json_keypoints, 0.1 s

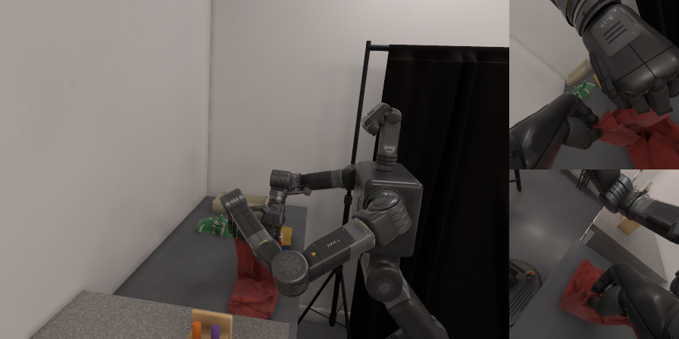R 345 51 189, -1 -13 -99, 9 99 -13, 2, tips 13 39 125, 16 56 125, 4 56 125, -13 52 123, -27 52 110. L 470 52 190, 1 -14 -99, -4 99 -14, 1, tips 14 -35 125, 21 -51 126, 3 -51 127, -13 -47 121, -27 -49 110. Base. Camera 258 1221 760, 15 -96 -26, -98 -17 6
{"right": {"points": [345.7, 66.7, 308.2, 343.6, 39.6, 190.8, 345.5, 61.6, 187.8], "thumb": [12.5, 38.9, 124.6], "index": [16.3, 56.3, 125.3], "middle": [4.0, 56.0, 125.3], "ring": [-12.6, 51.6, 122.7], "little": [-27.3, 51.7, 109.6]}, "left": {"points": [468.6, 67.8, 308.7, 469.2, 61.7, 188.4, 470.0, 41.3, 191.2], "thumb": [14.4, -35.2, 124.9], "index": [21.3, -50.5, 125.7], "middle": [2.8, -51.2, 127.2], "ring": [-12.6, -47.0, 121.1], "little": [-27.2, -49.0, 109.6]}, "base": [0.0, 0.0, 0.000]}

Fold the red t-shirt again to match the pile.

{"right": {"points": [344.8, 66.5, 308.2, 342.7, 40.3, 190.6, 344.4, 60.1, 187.9], "thumb": [20.1, 77.1, 104.0], "index": [20.1, 36.0, 116.6], "middle": [4.6, 45.8, 120.6], "ring": [-12.2, 49.6, 121.8], "little": [-27.3, 51.8, 109.6]}, "left": {"points": [468.7, 65.5, 308.6, 469.3, 59.2, 188.4, 470.0, 39.4, 191.1], "thumb": [19.9, -74.6, 104.8], "index": [19.0, -29.6, 115.6], "middle": [5.2, -37.9, 119.9], "ring": [-12.6, -47.4, 121.6], "little": [-27.1, -49.0, 109.6]}}
